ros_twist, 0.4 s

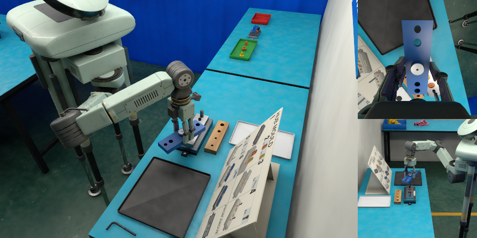R 583 79 929, 0 0 -100, -100 3 0, 56. Base. Camera 1137 -389 1620, -59 48 -65, 66 75 -4

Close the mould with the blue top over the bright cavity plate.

twist: {linear: {x: -0.082, y: 0.195, z: -0.007}, angular: {x: 0.01, y: -0.01, z: 0.94}}
gripper: {position: 0.046}
cmd_vel: {linear: {x: 0.000, y: 0.000}, angular: {z: 0.000}}
